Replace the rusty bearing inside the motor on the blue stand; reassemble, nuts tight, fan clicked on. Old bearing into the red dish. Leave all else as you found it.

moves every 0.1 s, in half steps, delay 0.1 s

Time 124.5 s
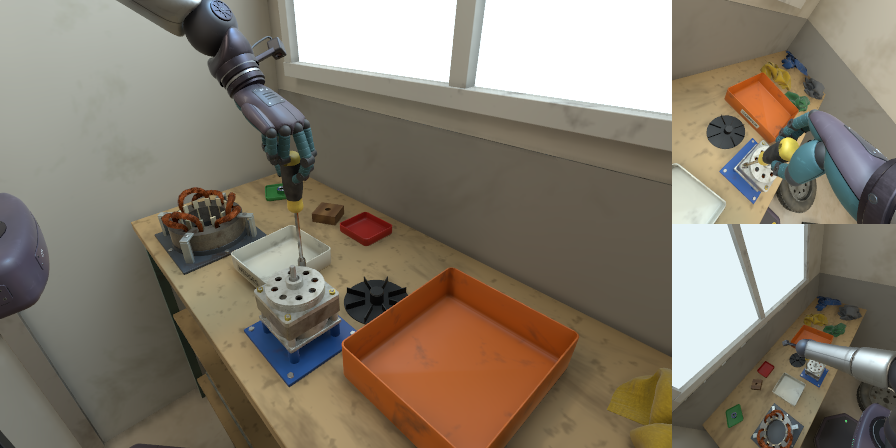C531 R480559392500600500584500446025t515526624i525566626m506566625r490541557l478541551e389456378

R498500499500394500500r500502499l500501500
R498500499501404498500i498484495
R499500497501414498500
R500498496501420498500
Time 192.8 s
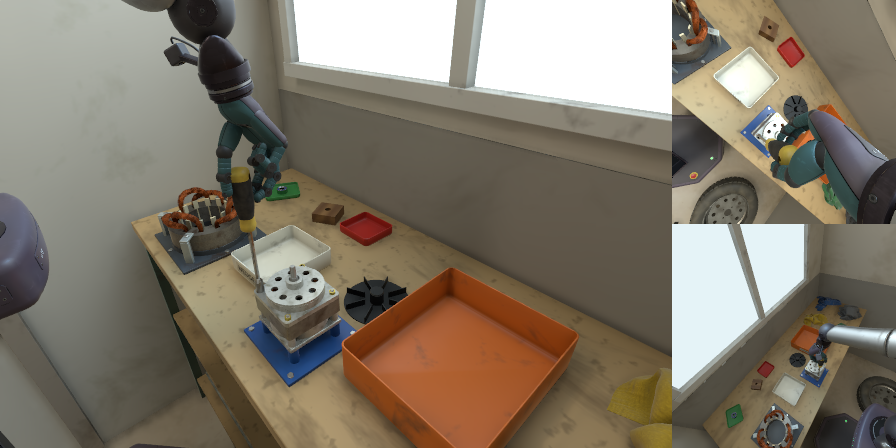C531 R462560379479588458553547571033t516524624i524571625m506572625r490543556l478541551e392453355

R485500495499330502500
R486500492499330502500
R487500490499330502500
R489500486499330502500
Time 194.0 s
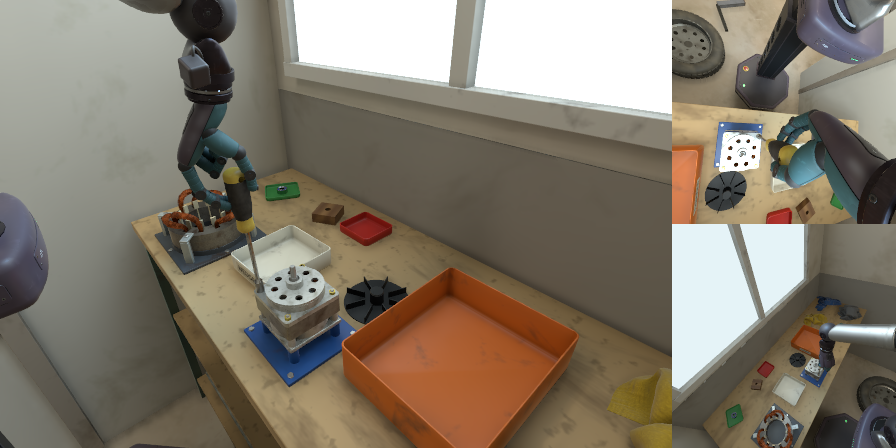C531 R461560378545588513412547490033t516524624i524571625m506572625r490543556l478541551e396454344

hold
R498500499501498498500
hold
hold
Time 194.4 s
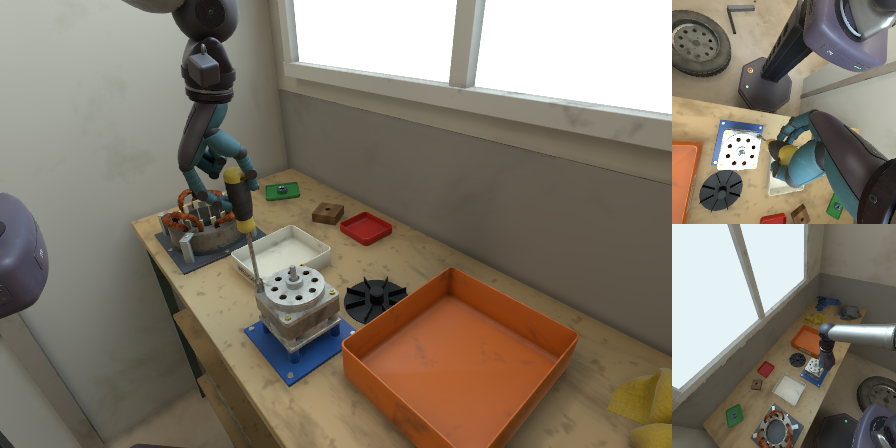C531 R461560378544589516413546482033t515524624i524571625m506572625r490543556l478541551e396455344

hold
Rt500513497m500490496l500501500
Rt500506499i499496499m500495498
Rt500499500i500501500m500501500l500499500
Rt500498500i500502500m500503500l500499500
Rt500496500i500504500m500504500
Ri500503500
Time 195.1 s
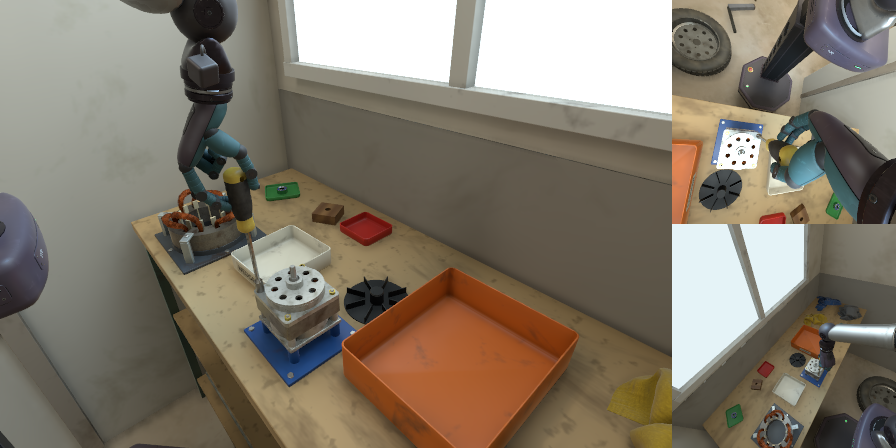C531 R461560378544588516413547482035t515522624i524573625m506572625r490543556l478541551e396454344

Rt500498500m500502500
Rt500498500r500499502l501499503
Rr500498506
R498496499500518500500r500499505l501499506
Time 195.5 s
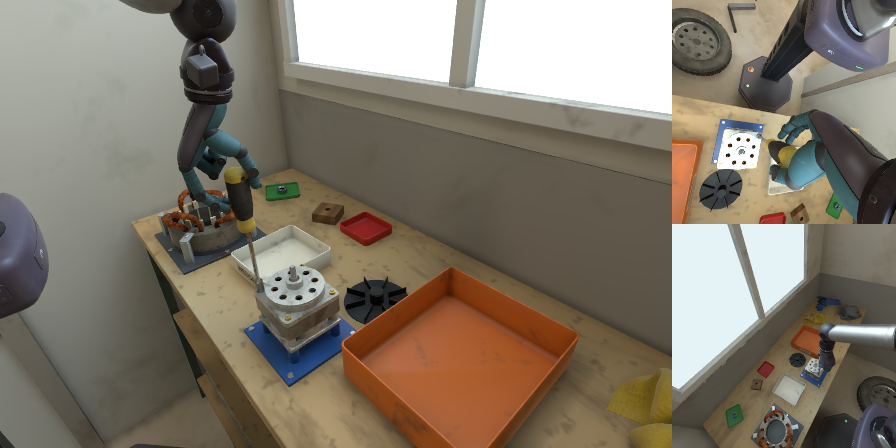C531 R461560378544588516413547482042t515519624i524576625m506576625r490542557l478540552e396454344

R498494504500544500500t500499501r500499503
R499492506500582500500i499500500r500498503
R499490511500618500500r500498503l500500502
R499490511500644500500r500499503l500500502
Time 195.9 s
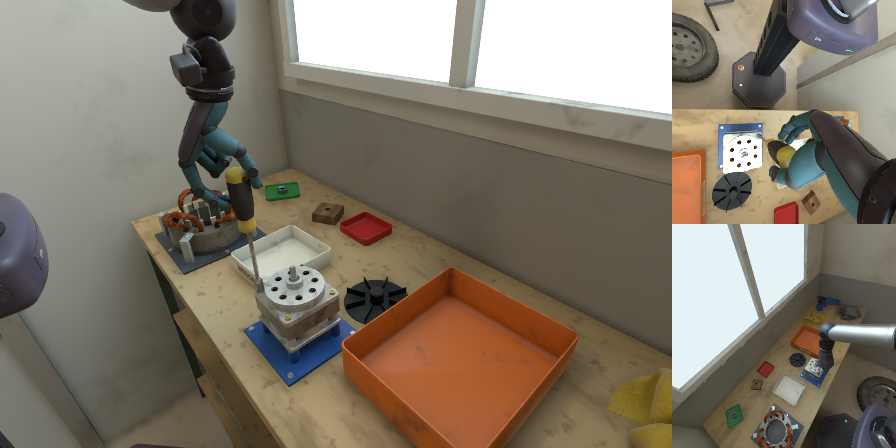C531 R461559378546588508412547497044t515518624i524576625m506576625r490540562l479540557e395454344

R501494512500658500500
R503496512500666500500r500501501l500500501
R508498512500668500500r500501501l501500501
R509498509501670498500r500501501
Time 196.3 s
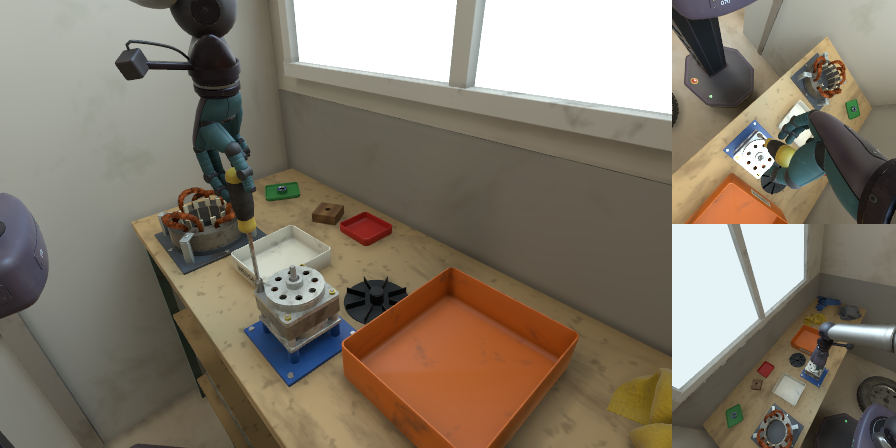C531 R462559378536588469441547566044t515518625i523576625m506576625r490540565l478539559e394453348

R511498505501670498500
R513498501501670498500
R512498499501670498500
R512498497501670498500
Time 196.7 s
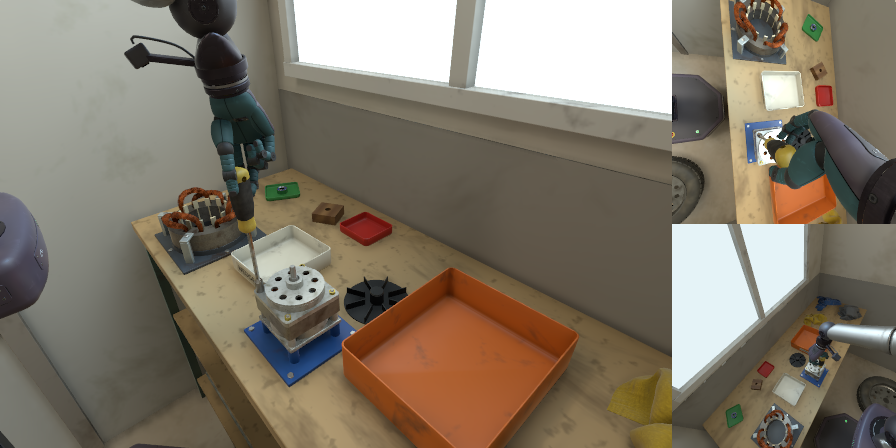C531 R462558378504588452504548588044t515518625i523576625m506576625r490540566l479539559e393453352

R511500494501670498500
R510500492501670498500
R508500488501670498500
R507498485501670498500
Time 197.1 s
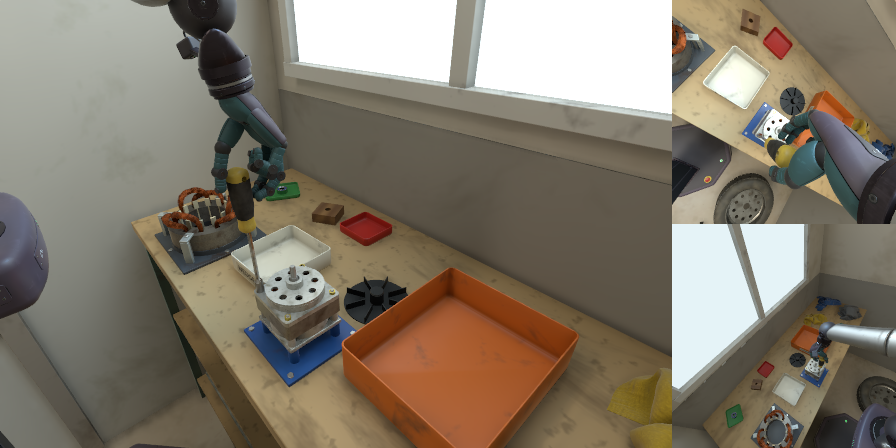C531 R462559378466588466570548553044t515518625i523576625m506576625r490540566l479539559e391453356

R503498484500670500500
R500498485498670499500e495500515
R497498483498670499500
R494500484498670499500
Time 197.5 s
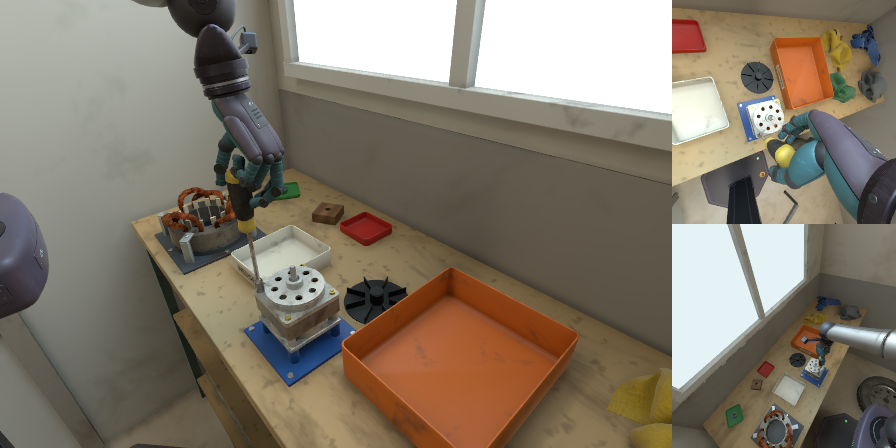C531 R462558378453588510583548470044t515518625i523576625m506576625r490540566l479539559e390452359

R491498485498670499500
R488500488500668500500
R486498492500668500500
R485500495500670500500
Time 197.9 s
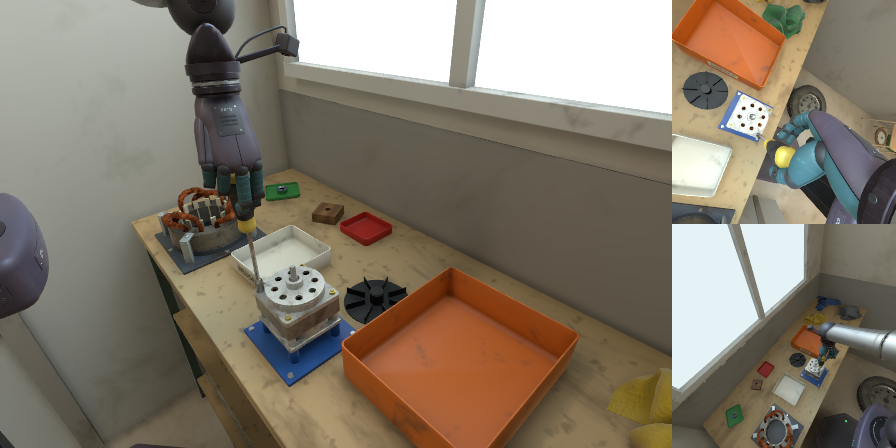C531 R462558378477588542530547417044t515518625i523576625m506576625r490540566l479539559e389453361

R484498497500670500500
R484502501499670502500
R485504504499670502500
R487506505499656502500
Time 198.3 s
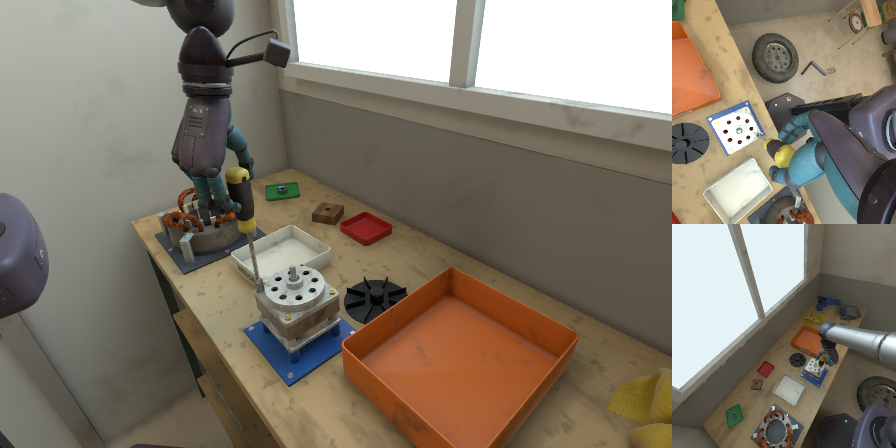C531 R462559378518588544455547424044t515518625i523576625m506576625r490540566l479539559e389453364

R489508504499634502500
R492506503500596500500
R495504502500558500500
hold
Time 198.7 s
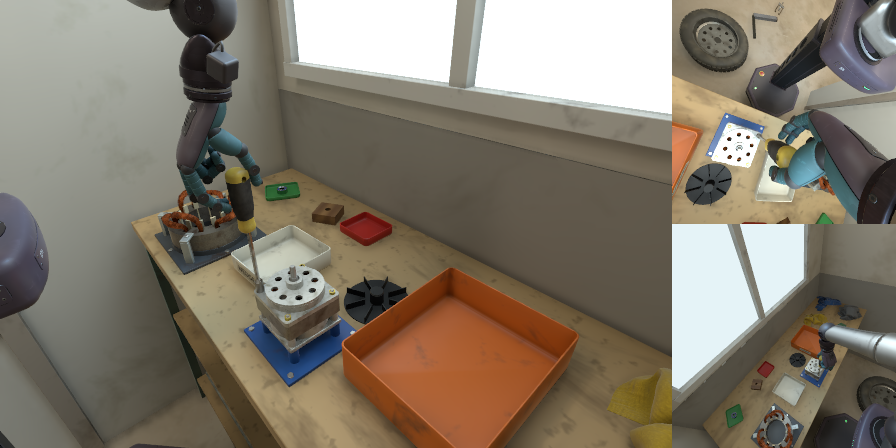C531 R461560378541588523417547469044t515518625i523576625m506576625r490540566l479539559e389453366

hold
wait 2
Rt500502500i500499500m500499500
Rt500506500i500495500m500495500
hold
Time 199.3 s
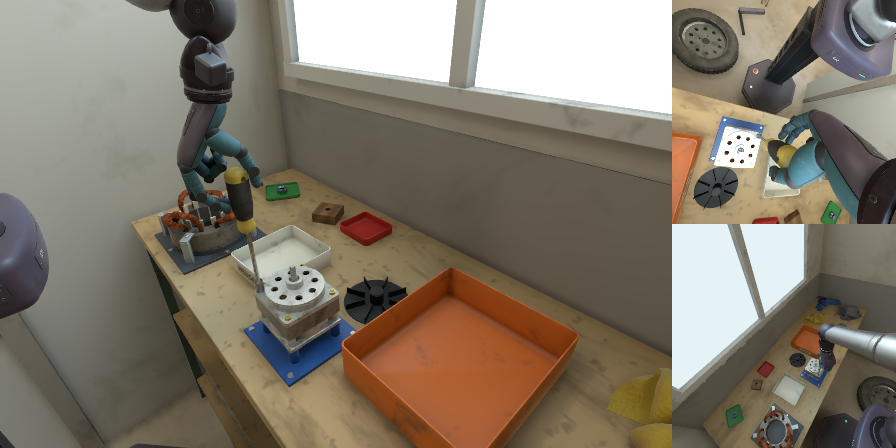C531 R461560378543588520415547475043t515518625i523576625m506576625r490540566l479540559e389453366

Rt500501500i500499500m500495500
Ri500501500m500495500
Rm500495500
Rt500507499i500497500m500499500
